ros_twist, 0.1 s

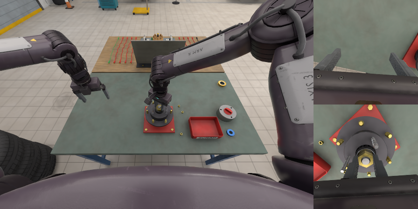R 481 -14 152, 0 0 -100, 54 84 0, 31. L 494 322 216, 0 0 -100, 18 -98 0, 110. Base. Head 0 55. Camera 129 2 684, 57 0 -82, 0 -100 0

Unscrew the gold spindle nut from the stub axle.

right_twist: {linear: {x: 0.000, y: 0.000, z: 0.000}, angular: {x: 0.00, y: 0.00, z: 0.00}}
right_gripper: {position: 0.046}
left_twist: {linear: {x: 0.000, y: 0.000, z: 0.000}, angular: {x: 0.00, y: 0.00, z: 0.00}}
left_gripper: {position: 0.110}
cmd_vel: {linear: {x: 0.000, y: 0.000}, angular: {z: 0.00}}
head: {pan: 0.00, tilt: 0.00}
